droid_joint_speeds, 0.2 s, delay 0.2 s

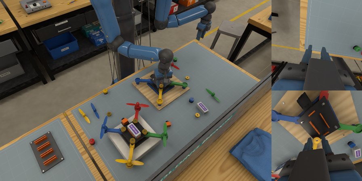R joints -31 8 97 0 -105 -133, 427 -10 882, 0 0 -100, 28 96 0, 33. L joints 67 -9 121 0 -112 -57, 191 480 910, 0 0 -100, 18 -98 0, 33. Torso joints 748. Base. Camera 984 -478 1720, -55 29 -78, 47 88 0

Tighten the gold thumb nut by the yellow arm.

[0.00, 0.00, 0.00, 0.00, 0.00, 0.00, 0.82, 0.00, 0.00, 0.00, 0.00, 0.00, 0.00, 0.65, 0.000, 0.000, 0.000, 0.00]
